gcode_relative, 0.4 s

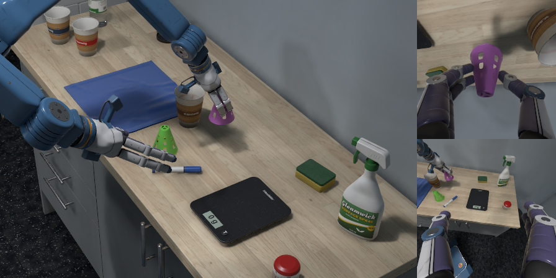R 571 -54 392, 55 60 -58, 79 -60 12, 126, tips 0 -75 146, 12 74 147, -12 74 147. L 632 478 148, 35 23 -91, -56 83 0, 39, tips 0 28 146, 12 -30 146, -12 -27 146. Camera 892 -1080 1257, -14 77 -62, 98 21 3

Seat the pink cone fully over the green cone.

T2 G91 G1 X-69.0 Y-30.9 Z8.4 A0.0 B-0.2 C0.6 S24.6
